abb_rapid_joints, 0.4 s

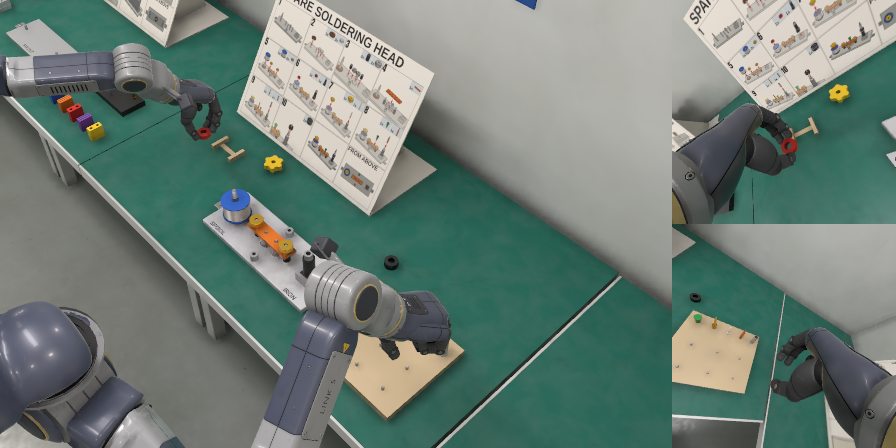R joints 74 75 -59 103 59 -92 30, 481 -393 192, 0 1 -100, 97 -25 0, 29, tips 15 24 125, 24 69 125, 6 69 125, -10 40 66, -21 39 59. L joints 53 86 -93 84 61 -58 44, 609 286 77, 0 1 -100, -100 -9 0, 20, tips 15 -29 125, 24 -64 125, 6 -63 126, -10 -41 57, -22 -41 51. Torso joints 502. Base. Camera 11 -756 1097, 45 49 -74, 73 -68 0
T_ROB_R: MoveAbsJ [74.3,74.5,-58.7,103.4,59.4,-91.8,29.9], vmax, fine, tool0;
T_ROB_R: g_MoveTo 29.5;
T_ROB_R: Set_thumb [15.0,24.2,124.6];
T_ROB_R: Set_index [23.6,68.8,125.1];
T_ROB_R: Set_middle [5.8,68.7,125.1];
T_ROB_R: Set_ring [-10.0,40.1,65.6];
T_ROB_R: Set_little [-21.3,38.5,59.2];
T_ROB_L: MoveAbsJ [52.8,85.5,-92.6,83.6,60.6,-58.3,44.2], vmax, fine, tool0;
T_ROB_L: g_MoveTo 20.0;
T_ROB_L: Set_thumb [14.8,-29.0,124.7];
T_ROB_L: Set_index [24.3,-64.5,125.3];
T_ROB_L: Set_middle [5.8,-63.5,125.5];
T_ROB_L: Set_ring [-10.2,-41.1,56.8];
T_ROB_L: Set_little [-21.5,-41.0,51.1];
Set_torso [501.9];
Set_base [0.0,0.0,0.0];

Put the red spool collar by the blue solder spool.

T_ROB_R: MoveAbsJ [74.2,74.7,-58.5,103.3,59.5,-91.9,29.9], vmax, fine, tool0;
T_ROB_R: g_MoveTo 29.6;
T_ROB_R: Set_thumb [15.1,23.8,124.7];
T_ROB_R: Set_index [23.6,69.1,125.2];
T_ROB_R: Set_middle [5.8,68.8,125.1];
T_ROB_R: Set_ring [-10.2,40.8,64.9];
T_ROB_R: Set_little [-21.0,38.6,59.3];
T_ROB_L: MoveAbsJ [45.9,90.0,-90.1,94.3,62.4,-64.4,50.7], vmax, fine, tool0;
T_ROB_L: g_MoveTo 5.3;
T_ROB_L: Set_thumb [16.2,-42.5,120.9];
T_ROB_L: Set_index [23.1,-57.6,123.3];
T_ROB_L: Set_middle [5.6,-58.1,123.4];
T_ROB_L: Set_ring [-10.0,-42.9,55.9];
T_ROB_L: Set_little [-21.3,-41.4,51.0];
Set_torso [500.1];
Set_base [0.2,-0.1,0.0];
